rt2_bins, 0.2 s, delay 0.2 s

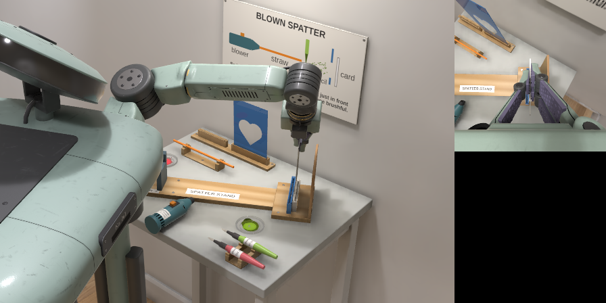R 685 -336 169, 56 6 -83, 11 -99 0, 0. Base. Camera -721 -529 956, 84 22 -50, 26 -96 2

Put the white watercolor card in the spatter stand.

0 128 128 128 128 128 128 255 128 128 128
